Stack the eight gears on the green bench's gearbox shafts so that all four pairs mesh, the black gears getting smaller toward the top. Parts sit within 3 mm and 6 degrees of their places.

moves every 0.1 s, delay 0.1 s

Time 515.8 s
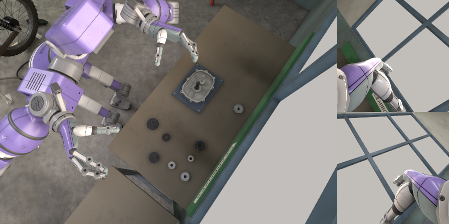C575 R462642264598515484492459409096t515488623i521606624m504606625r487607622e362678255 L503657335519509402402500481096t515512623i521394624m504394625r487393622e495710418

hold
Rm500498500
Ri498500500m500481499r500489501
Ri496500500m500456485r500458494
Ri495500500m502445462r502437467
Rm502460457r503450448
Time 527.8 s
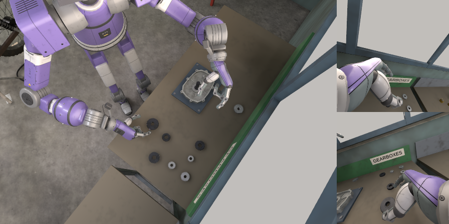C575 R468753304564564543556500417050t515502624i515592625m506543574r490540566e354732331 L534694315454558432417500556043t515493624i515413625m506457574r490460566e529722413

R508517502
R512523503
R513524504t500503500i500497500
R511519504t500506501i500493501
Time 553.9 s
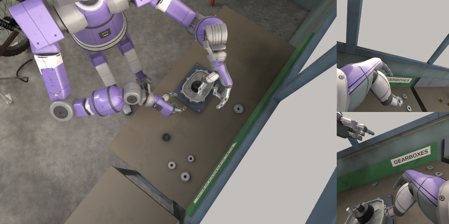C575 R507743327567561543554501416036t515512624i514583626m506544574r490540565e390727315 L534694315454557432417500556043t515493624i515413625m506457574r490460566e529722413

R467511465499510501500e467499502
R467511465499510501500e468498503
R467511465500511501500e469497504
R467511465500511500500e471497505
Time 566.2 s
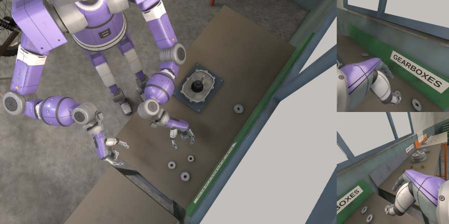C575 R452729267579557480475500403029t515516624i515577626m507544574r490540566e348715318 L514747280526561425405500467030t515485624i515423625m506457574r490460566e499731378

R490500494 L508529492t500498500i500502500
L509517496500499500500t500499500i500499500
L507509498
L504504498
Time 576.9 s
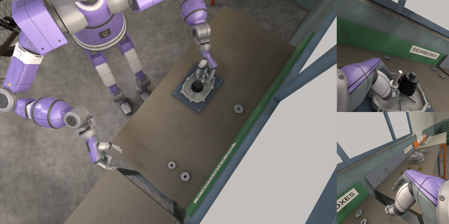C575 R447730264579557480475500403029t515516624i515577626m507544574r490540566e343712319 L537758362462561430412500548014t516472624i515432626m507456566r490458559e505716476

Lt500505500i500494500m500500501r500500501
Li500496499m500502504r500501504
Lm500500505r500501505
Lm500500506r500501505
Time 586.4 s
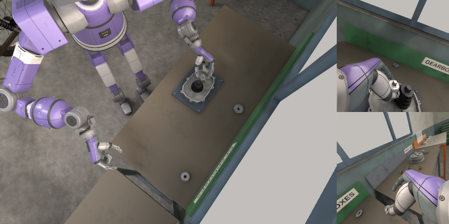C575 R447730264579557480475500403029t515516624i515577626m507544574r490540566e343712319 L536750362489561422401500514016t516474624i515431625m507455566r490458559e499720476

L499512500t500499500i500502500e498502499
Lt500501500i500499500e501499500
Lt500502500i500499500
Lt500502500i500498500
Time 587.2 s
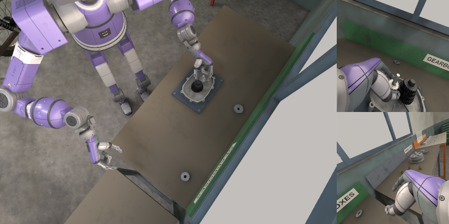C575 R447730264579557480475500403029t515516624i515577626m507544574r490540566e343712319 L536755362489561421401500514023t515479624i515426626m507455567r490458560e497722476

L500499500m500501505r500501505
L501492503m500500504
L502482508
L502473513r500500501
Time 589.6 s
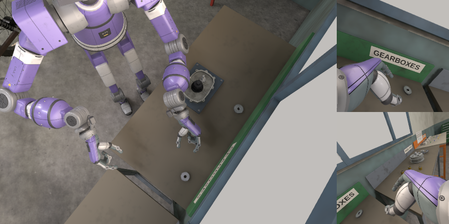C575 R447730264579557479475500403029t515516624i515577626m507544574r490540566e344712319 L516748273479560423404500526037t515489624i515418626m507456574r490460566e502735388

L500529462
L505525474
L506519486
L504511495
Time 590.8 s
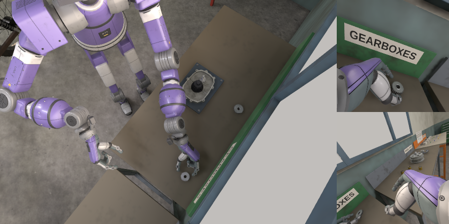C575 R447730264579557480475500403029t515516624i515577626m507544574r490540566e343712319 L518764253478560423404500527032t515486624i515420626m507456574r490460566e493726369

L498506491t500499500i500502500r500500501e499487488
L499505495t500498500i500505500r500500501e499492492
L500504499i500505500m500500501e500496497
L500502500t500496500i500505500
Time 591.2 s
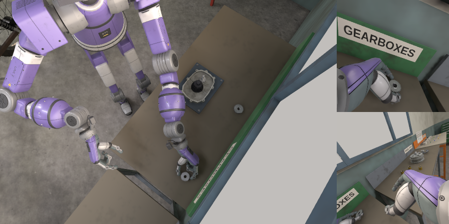C575 R447730264579557480475500403029t515516624i515577626m507544574r490540566e343712319 L517766250479560423404500527025t515482624i515426625m506456574r490460566e493722366

Lt500497500i500505500
Lt500497501i500505500
Lt499496501i499503500
Lt499498500i500504499
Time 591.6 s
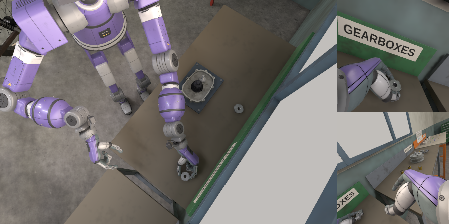C575 R447730264579557480475500403029t515516624i515577626m507544574r490540566e343712319 L517767250479560423404500527021t516479624i515429626m506457574r490460566e493722365

Lt500493498i501509498m500500498r500500498
Lt500489497i502513497m500500497r500500497
Lt500488497m500500497r500500497
Lt500487497i501513497m500500497r500500497
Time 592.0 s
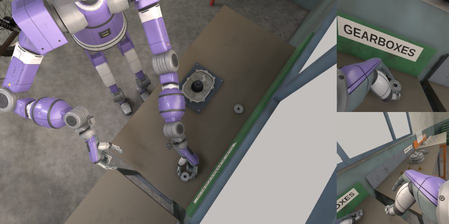C575 R447730264579557480475500403029t515516624i515577626m507544574r490540566e343712319 L517767250479560423404500527020t516478624i516430625m506456572r490460564e493722365

L500500500m500500497r500500497
L500497500m500500497r500500497
L501491501t500489498i501512497m500500497r500500497
L501483503t500494499i501508499m500500497r500499497
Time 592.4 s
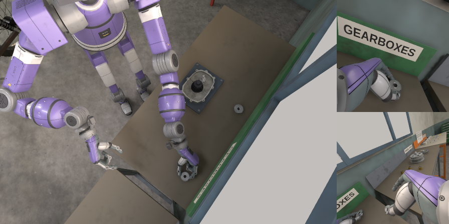C575 R447730264579557480475501403029t515516624i515577626m507544574r490540566e343712319 L517766250479561423404500527019t515478624i515430625m506456568r490460560e494723366

L502476511t500495499i501506499m500500497
L504472520t500494499i501507499m500499498r500498499
L507472531t501492499i501508498
L508473538500499500500t501490499i501510498m500499499r500499499e525515537
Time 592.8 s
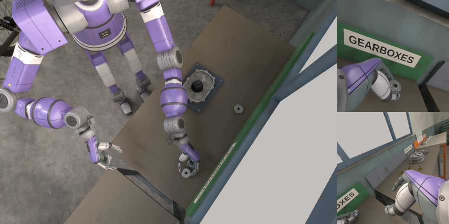C575 R447730264579557480475500403029t515516624i515577626m507544574r490540566e343712319 L518757255479561423404500527020t515478624i515430626m506456565r490458558e499727373

L508473542t501489498i501511498
L508474543t501487497i501512497m500500499
L509476544499499501500t502486497i502513497
L509479545m500500499r500499499e520504539
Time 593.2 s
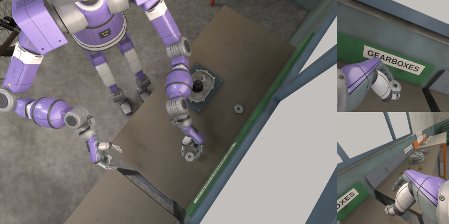C575 R447730264579557480475500403029t515516624i515577626m507544574r490540566e343712319 L521744275480561423403500525020t515478624i515431625m506455564r490457557e510733394

L509484547500499500500t501487497e520501541
L510489548
L511494550500499500500
L511497549
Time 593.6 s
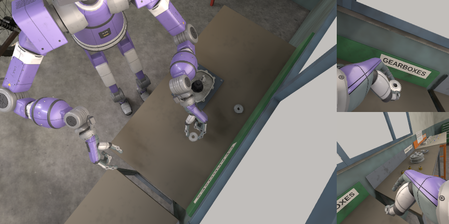C575 R447730264579557480475500403029t515516624i515577626m507544574r490540566e343712319 L524738293481560423403500524020t515478624i515431626m506455563r490456556e516734408

L510499549500499500500e513492550
L511500550e513487553
L511501550500499501500e510484553
L511502550500498501500e507479555
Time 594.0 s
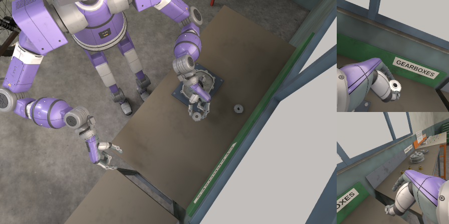C575 R447730264579557480475501403029t515516624i515577626m507544574r490540566e343712319 L529737318482560422403500522020t515478624i515431626m506455563r490456556e521729436

L510503549e505473554
L510503550500499500500e503468556
L510505549500499500500e498466553
L510504549e491465551
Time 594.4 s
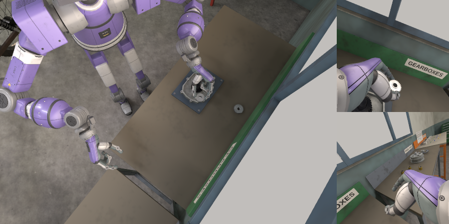C575 R447730264579557480475501403029t515516624i515577626m507544574r490540566e343712319 L533739339483560422402499521020t515478624i515431626m506455563r490456556e522716460

L509504547500499499500e483470547
L508505542e478478540
L507504532500499500500e479486529
L505503521e485491518
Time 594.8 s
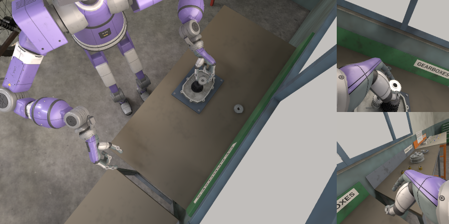C575 R447730264579557480475500403029t515516624i515577626m507544574r490540566e343712319 L535740357484560422402500520020t515478624i515431626m506455563r490456556e516707474

L503501510500499500500t502487498i501513497
L501501503
hold
hold
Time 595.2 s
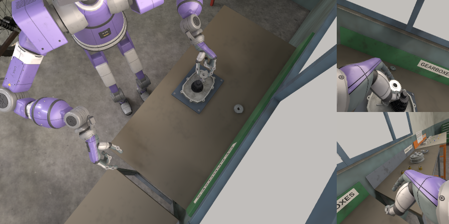C575 R447730264579557480475500403029t515516624i515577626m507544574r490540566e343712319 L537741362484560422402500519020t515478624i515431626m506455563r490456556e511704479

L500504501
L499508501
L499509500
L500509500
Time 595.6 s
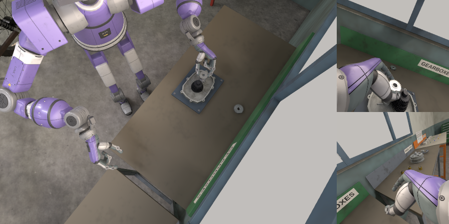C575 R447730264579557480475500403029t515516624i515577626m507544574r490540566e343712319 L536743362485560421402500519020t516478625i515431626m506455563r490456556e510706479

L499514501
L499516500
L499516499
L499514499t501491498i502510498
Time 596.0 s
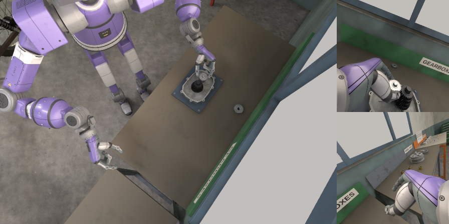C575 R447730264579557480475500403029t515516624i515577626m507544574r490540566e343712319 L537748363485560421402500519020t516477625i515430626m506455563r490456556e508710478

L499509499t500497499i500504499
L499505499t500501500i500499500
Lt500502500i500499500
L499501500t500502500i500499500
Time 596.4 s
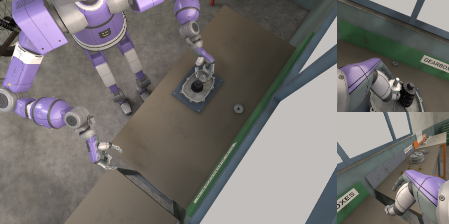C575 R447730264579557480475500403029t515516624i515577626m507544574r490540566e343712319 L537752362485560421402500519021t516478624i514428626m506455563r490456556e506712478

Lt500503500i500498500e503497500
Lt500505500i500495500m500500502r500501502
Lt500505500i500494500m500501506r500501505
Li501496500m500500506r500501505
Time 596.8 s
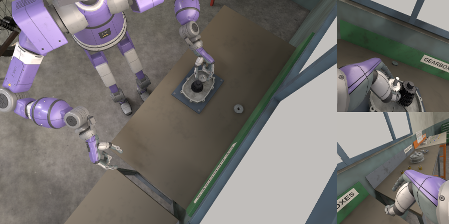C575 R447730264579557480475500403029t515516624i515577626m507544574r490540566e343712319 L536752362485560421402500519028t515482624i514424626m506455564r490457557e507711478

L500499500t500501500m500500506r500501505
L501492503i500501500m500500505r500501505
L502484508m500501504r500502504
L505476514r500501503
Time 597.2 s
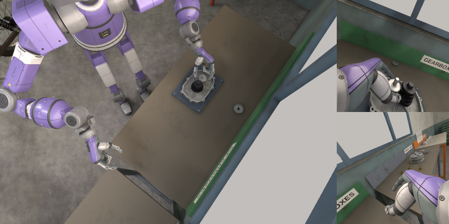C575 R447730264579557480475500403029t515516624i515577626m507544574r490540566e343712319 L537750363485560421402500519031t515484624i515422626m506456571r490458563e507710478

L509471516t500502500i500498500m500500502
L521477502500499500500t500507500i500492500m500500501
L535485485501498500500t500507500e532483483
L542496473501497500500e540489471
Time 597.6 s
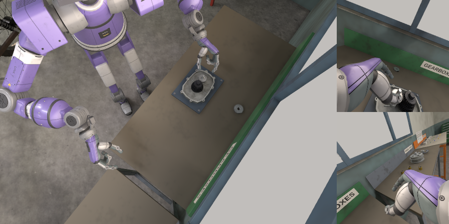C575 R447730264579557480475500403029t515516624i515577626m507544574r490540566e343712319 L541740368485560422402500519034t515487624i515419626m506456574r490459566e510700482

L541504470500497500500e537493467
L537511473500497500500
L533515475501497499500e527496467
L530518478501497499500e519505470
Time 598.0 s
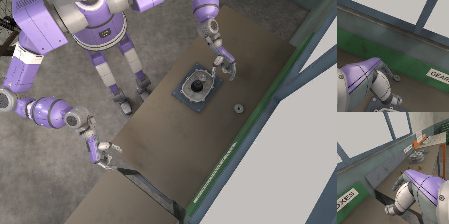C575 R447730264579558480475500403029t515516624i515577626m507544574r490540566e344712319 L559741356488561422401499515041t515491624i515415626m506457574r490459566e526696469

L529521480501497500500e507523474
L526524480501498500500e500534475
L523527477500499500500e499534472
L521530477500499500500e498531469
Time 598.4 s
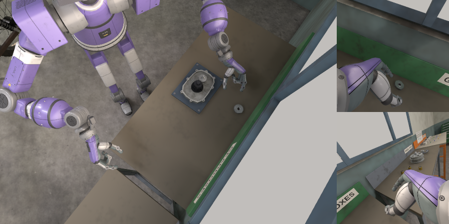C575 R447730264579558480475500403029t515516624i515577626m507544574r490540566e344712319 L574751346491562422401500511041t515491624i515415626m506457574r490459566e531706454

L515525480
L507518487
L502512494
hold
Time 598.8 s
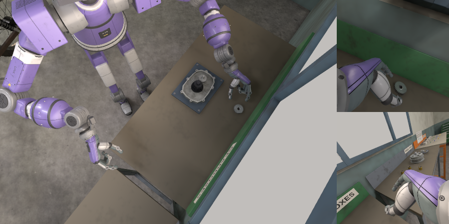C575 R447730264579557480475500403029t515516624i515577626m507544574r490540566e343712319 L580760339492562422401499510041t515491624i515415626m506457574r490459566e531714446

hold
hold
hold
L502505492
L503510485t500498500i500501500
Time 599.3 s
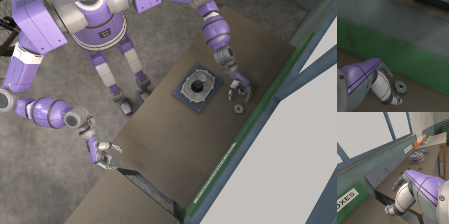C575 R447730264579557480475500403029t515516624i515577626m507544574r490540566e343712319 L580761339492562422400500510041t515491624i515415626m506457574r490459566e530715444

L503511484t500496500
L501509486t500491500i501505500m500500499r500500499
L500507488t500499500i500503500m500500501r500501500
L500505490t500497500i500503500m500500499
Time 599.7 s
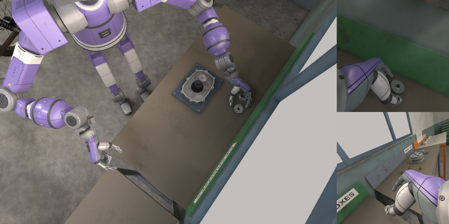C575 R447730264579557480475500403029t515516624i515577626m507544574r490540566e343712319 L581765332492562422401499510033t515485624i515418626m506457574r490459565e530719437

L499506494t499500500m500500501r500500501
L500505499t500497500i500505500
Lt500496500
hold
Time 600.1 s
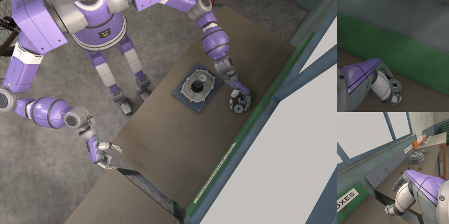C575 R447730264579557480475500403029t515516624i515577626m507544574r490540566e343712319 L581766330492561421401500510032t516485624i516420626m506457575r490460566e529720435

Lt499496500i499505500
Lt498496500
Li499506500
Lt499496500i500506500
L499504500t499495499i500507499
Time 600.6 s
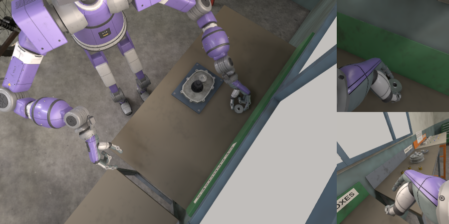C575 R447730264579557480475500403029t515516624i515577626m507544574r490540566e343712319 L582766330492561421400500510025t516481625i516424626m506457575r490460566e529720435

Lt499500500i500505499
Lt499495499i500508498m500500499r500500499
L499502500t499489498i500513498m500500497r500500497
L499500500t500484497i501516497
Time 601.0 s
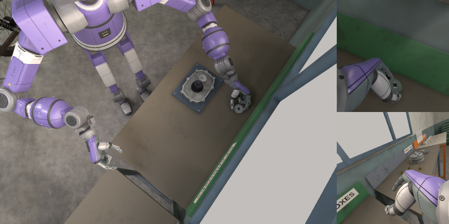C575 R447730264579557480475500403029t515516624i515577626m507544574r490540566e343712319 L582767330492561421400500510024t517480625i516426625m506457574r490460566e529720435

L498493501m500500497r500500497
L497485502m500500497r500500497
L493476506t501486497i501514497m500500497r500500497
L487471511t501491498i501509498m500500497r500500497e507482520
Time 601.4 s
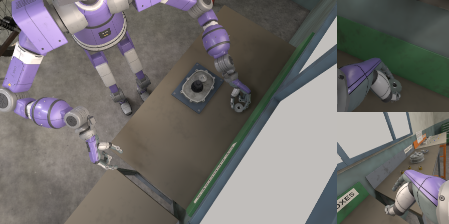C575 R447730264579557480475500403029t515516624i515577626m507544574r490540566e343712319 L580761331492562422400500510023t515480624i515427626m506456570r490460561e530718439

L479469516t501489498i501511498m500500497r500500497e506478527
L473469521t501488498i501512498m500500497
L469471524t501486497i501514497m500500497r500499498
L468472525t501484497i502515497m500500497r500499498
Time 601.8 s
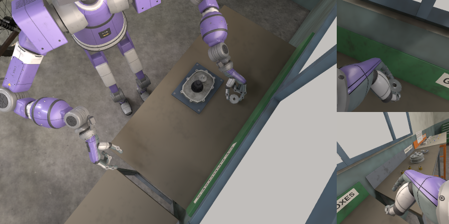C575 R447730264579557480475500403029t515516624i515577626m507544574r490540566e343712319 L569748339492562422400500510023t515480624i515427625m506456566r490459558e531708452

L465477526
L463483527t501485497m500499498r500499499
L462490528500501500500
L461495529e481496530
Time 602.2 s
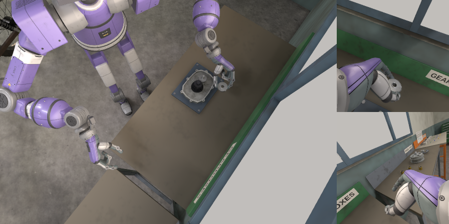C575 R447730264579557480475500403029t515516624i515577626m507544574r490540566e343712319 L553740351492562422401500510023t515480624i515427625m506456563r490458556e529698465

L463500528r500499499e475506529
L468503525e473509526
L476503519
L485502512
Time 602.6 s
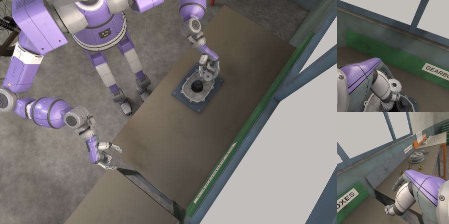C575 R447729264579557480475500403029t515516624i515577626m507544574r490540566e343712319 L538740361492562422401500510024t515480624i515427625m506455563r490457556e518701475

L492502506
L498501501
hold
hold
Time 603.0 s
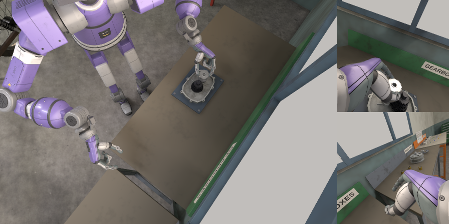C575 R447730264579557480475500403029t515516624i515577626m507544574r490540566e343712319 L537741362492562422401500511024t515480624i515427625m506455563r490457555e516702477

L499504500
L498508500
L498510500
L499510500
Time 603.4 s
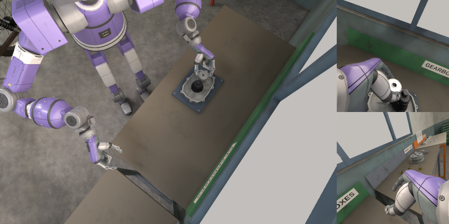C575 R447730264579557480475500403029t515516624i515577626m507544574r490540566e343712319 L536743362492562422401500511023t515479624i515426625m506455563r490457555e515704477

L499513500e498505499
L499514500t502489498i501512498
L499510499t501496500i500504500
L499505499t500501500i500499500
